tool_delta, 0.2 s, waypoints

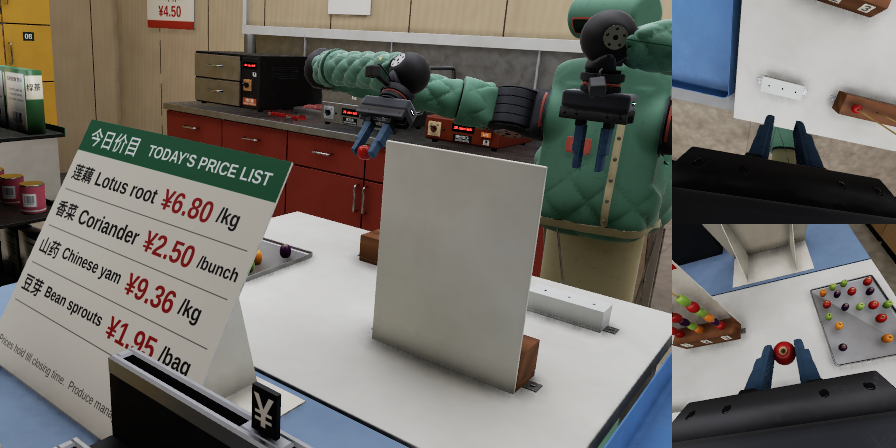R 70 213 1278, -43 70 -57, -80 0 60, 29. L 447 187 1101, 0 100 0, -78 0 63, 28. Base. Camera 476, 1 28 96, 100 -5 0

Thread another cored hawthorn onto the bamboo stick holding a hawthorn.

R493459469498500502497 L500500499501500500500 B500500500
